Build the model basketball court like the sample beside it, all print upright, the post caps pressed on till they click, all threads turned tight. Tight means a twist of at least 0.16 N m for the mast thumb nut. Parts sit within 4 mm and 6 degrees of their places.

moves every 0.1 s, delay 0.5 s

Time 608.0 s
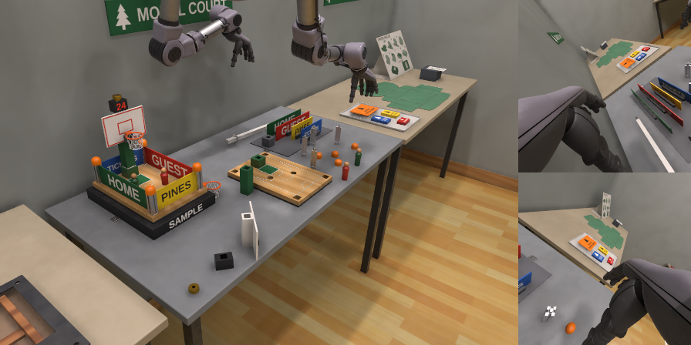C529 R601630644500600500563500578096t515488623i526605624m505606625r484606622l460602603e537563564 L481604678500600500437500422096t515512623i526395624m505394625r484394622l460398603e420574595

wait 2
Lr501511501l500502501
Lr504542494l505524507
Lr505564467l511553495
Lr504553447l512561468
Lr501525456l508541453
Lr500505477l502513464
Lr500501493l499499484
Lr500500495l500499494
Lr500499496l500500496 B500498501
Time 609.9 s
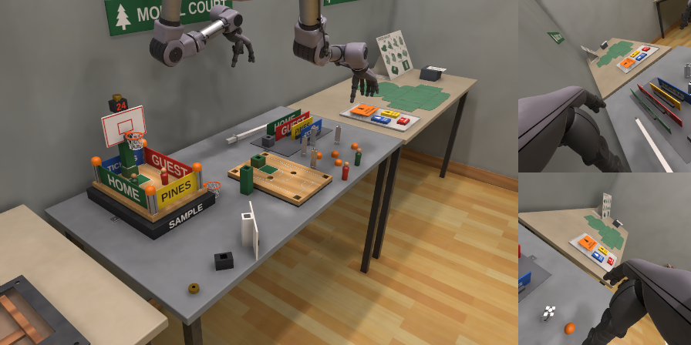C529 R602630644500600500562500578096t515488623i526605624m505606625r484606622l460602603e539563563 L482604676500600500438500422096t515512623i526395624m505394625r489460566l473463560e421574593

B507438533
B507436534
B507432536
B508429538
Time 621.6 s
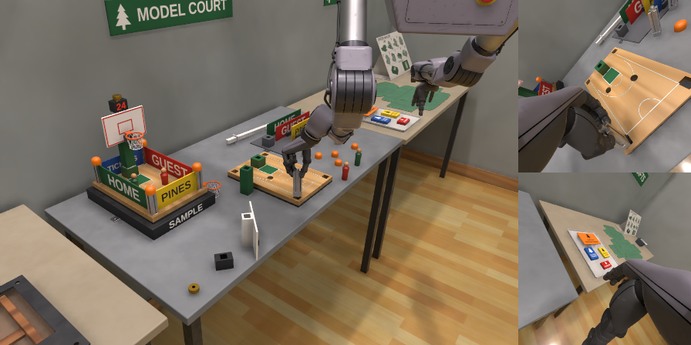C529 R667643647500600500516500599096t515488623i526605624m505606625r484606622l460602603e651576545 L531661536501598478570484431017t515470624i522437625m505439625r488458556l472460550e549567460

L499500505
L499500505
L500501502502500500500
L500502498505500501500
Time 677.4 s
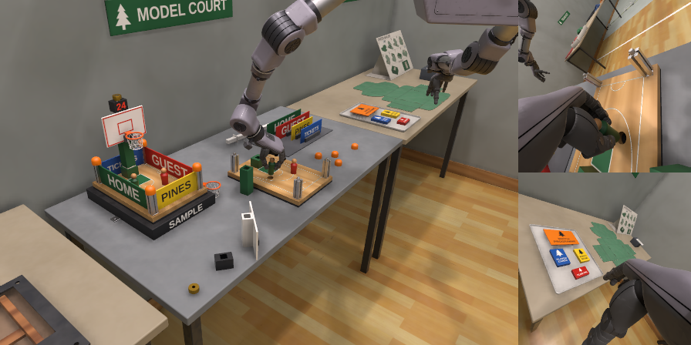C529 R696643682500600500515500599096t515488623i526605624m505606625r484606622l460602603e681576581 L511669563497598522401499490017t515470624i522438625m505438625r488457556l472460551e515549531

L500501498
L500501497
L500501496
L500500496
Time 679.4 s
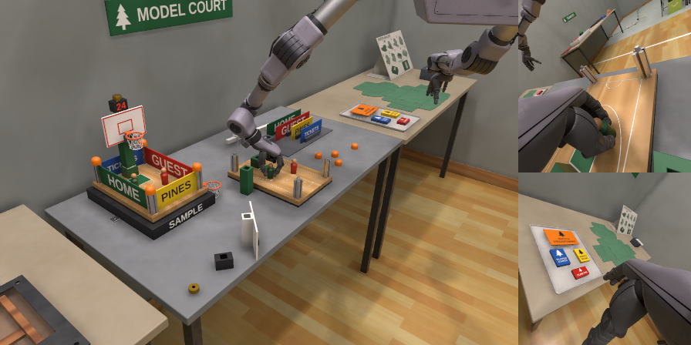C529 R696643682500600500515500599096t515488623i526605624m505606625r484606622l460602603e681576581 L510677564501600497401501490017t515470624i522438625m505438625r488457556l472460551e523563542

Li500499500m500499500
Lt500503500i500497500m500497500
Lt500507500i501492500m500493500r500501503l500501502
Lt500507500i501492500m500493500r500502506l500501504
Lr500502508l500501504
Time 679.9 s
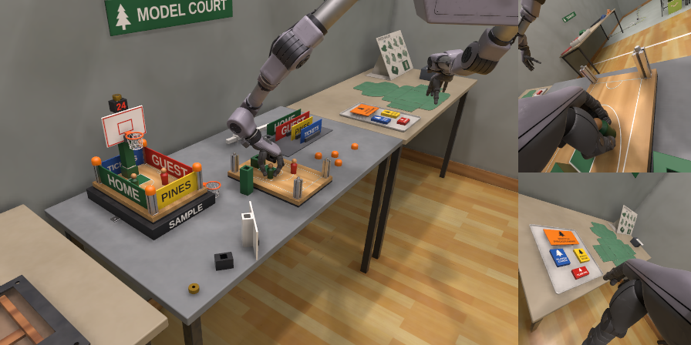C529 R696643682500600500515500599096t515488623i526605624m505606625r484606622l460602603e681576581 L510677564501600497401501490020t515471624i522437625m505436625r488457556l472460551e522563542

Ll500501505
Lr500500504l500501505
L500498500r500500503
L500491500
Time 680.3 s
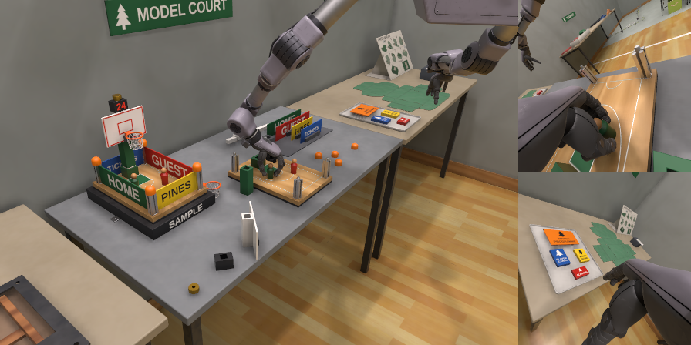C529 R696643682500600500515500599096t515488623i526605624m505606625r484606622l460602603e681576581 L510677564501600497401501490029t515476624i522432625m505431625r488458557l472461552e522563542

L499481500l500500501
L498466500
L498454502500499500500t500498500i500502500m500502500
L498453511500494499500t500494500i500505500m500505500
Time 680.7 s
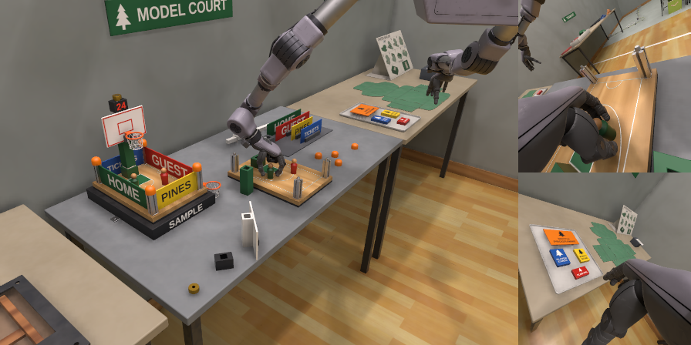C529 R696643682500600500515500599096t515488623i526605624m505606625r484606622l460602603e681576581 L510677564501600497401501490036t515479624i523428625m505428625r489460564l473462558e522563542

L496460522500489497500m500505500
L494476532499484496500t500495500i499505500m500505500
L493492536499481496500t500496500i500504500m500504500
L494500539500480497500t501496499i500503499m500502499
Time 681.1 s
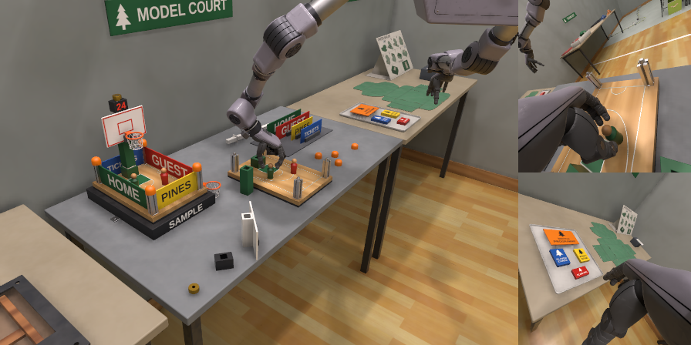C529 R696643682500600500515500599096t515488623i526605624m505606625r484606622l460602603e681576581 L509666565501600497401500490036t515479624i523428625m505428625r489460566l473462559e516553537

L495501537500481497500t500499500i500501500m500501500
L496501536499481497500t500499500i500501500m500501500
L498501535499481497500t501493498i500504499m500504499r500500498l500500499
L499501535499481498500t500499500i500501500m500501500r500501500l500500501
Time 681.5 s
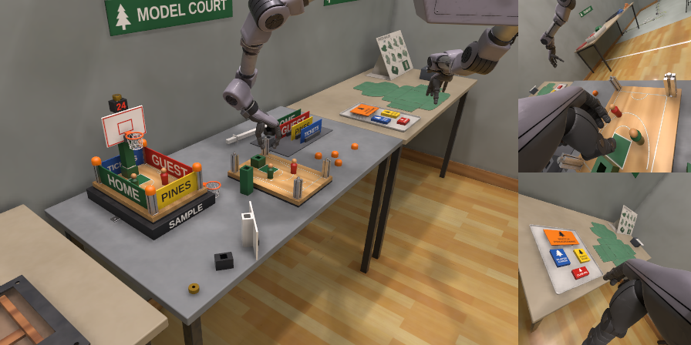C529 R696643682500600500515500599096t515488623i526605624m505606625r484606622l460602603e681576581 L507652575504600496404503472025t515473624i522433625m505434625r489460566l473462559e505535541

L499500536500480498500
L501501535500480497500r500500501l500500501
L503501533499481497500
L505501534499481497500
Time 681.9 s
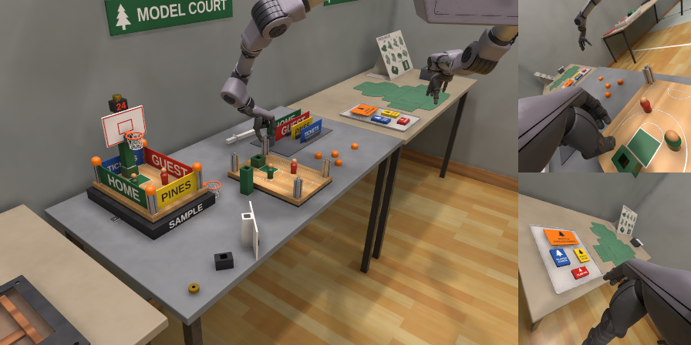C529 R696643682500600500515500599096t515488623i526605624m505606625r484606622l460602603e681576581 L505653590510599497416507446020t515471624i522435625m505436625r489460566l473462559e507541545

L506500533500481498500
L507501532500480498500
L509501531499480498500
L510501530499481497500
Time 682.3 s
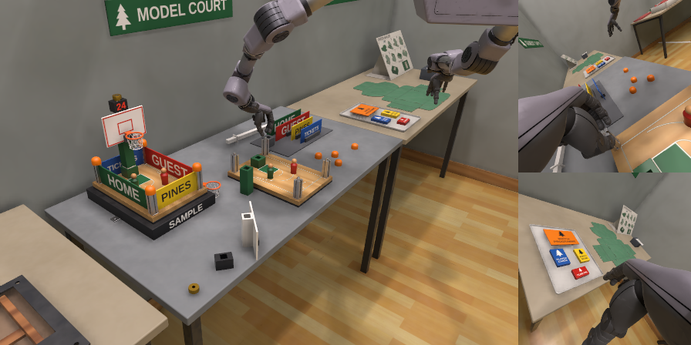C529 R696643682500600500515500599096t515488623i526605624m505606625r484606622l460602603e681576581 L505653605515599499435509424018t515470624i522436625m505437625r489460566l473462560e509545548

L512501530499481497500
L513501530499481498500
L515501530500480498500
L516500530500480497500
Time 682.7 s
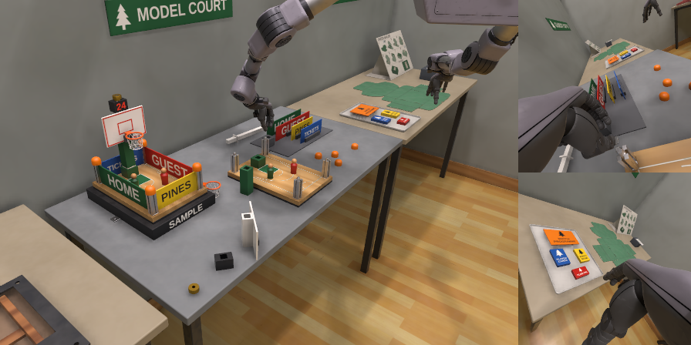C529 R696643682500600500515500599096t515488623i526605624m505606625r484606622l460602603e681576581 L508653619518598502460510409018t515470624i522436625m505437625r489460566l473462560e511548549

L517501529500481497500
L519501528500481498500
L521501528499480498500
L522501526499480498500
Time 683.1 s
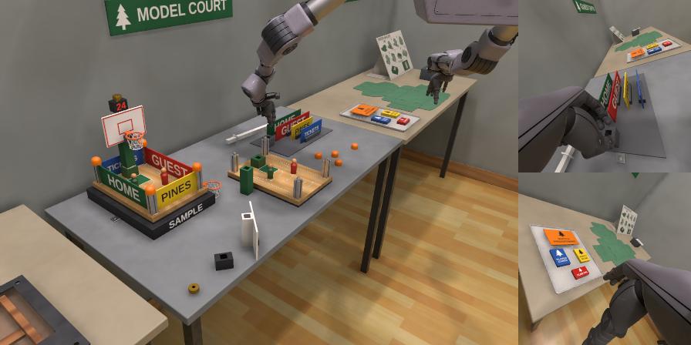C529 R696643682500600500515500599096t515488623i526605624m505606625r484606622l460602603e681576581 L513654632521598506486509401018t515470624i522436625m505437625r489460566l473462560e514554548

L522501526499480498500
L524502526499480497500
L526502526499480497500
L527501525499480498500
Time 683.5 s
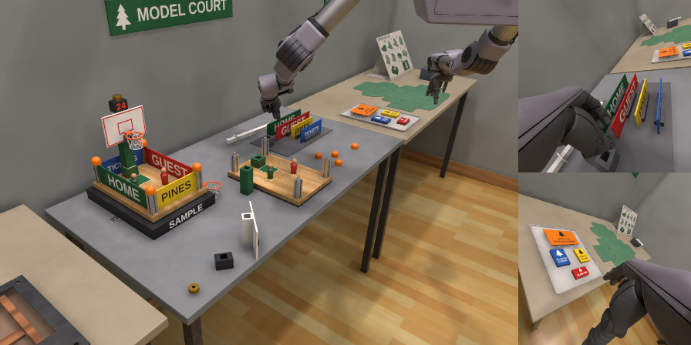C529 R696643682500600500515500599096t515488623i526605624m505606625r484606622l460602603e681576581 L520654645523597511515508401018t515470624i522436625m505436625r489460566l473462560e525566547

L528500525499480498500
L529500524500480498500
L528502523500481498500
L526512520499484498500
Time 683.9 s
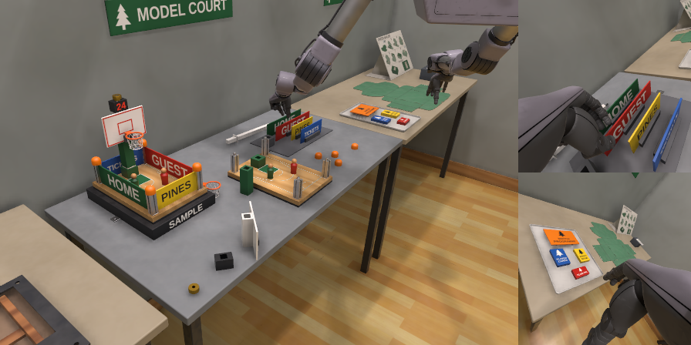C529 R696643682500600500515500599096t515488623i526605624m505606625r484606622l460602603e681576581 L530654657523596516543505410018t515470624i522436625m505436625r489460566l473462560e540577551

L521521516499487498500
L512523508
L505521502500497500500
L500513499
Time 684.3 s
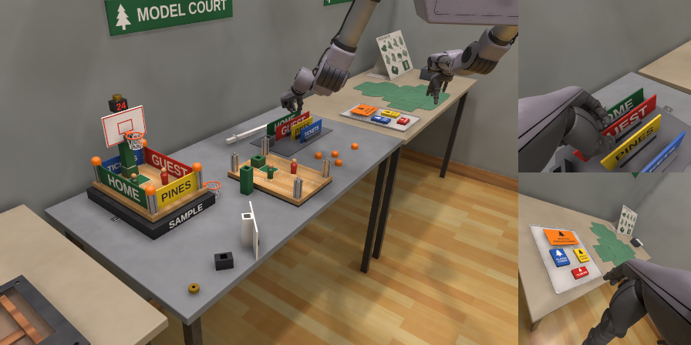C529 R696643682500600500515500599096t515488623i526605624m505606625r484606622l460602603e681576581 L541654667521595522567503426018t515470624i522436625m505436625r489460566l473462560e556585559

L500504500
hold
hold
hold
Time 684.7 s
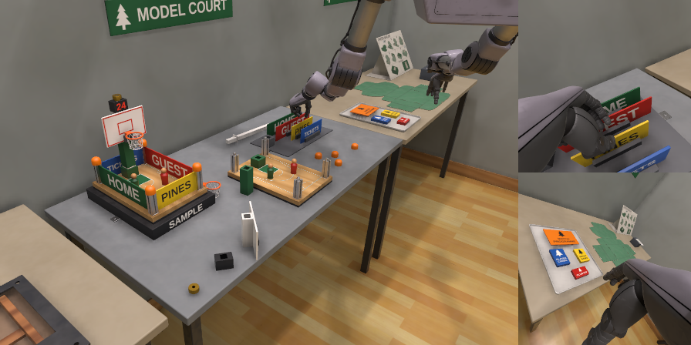C529 R696643682500600500515500599096t515488623i526605624m505606625r484606622l460602603e681576581 L549662673519595524578500437018t515470624i522436625m505436625r489460566l473462560e568587570

hold
hold
L499500500
hold
L499500500
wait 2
L500508500499500498500
L500516500498501497500t500499500i500501500m500502500
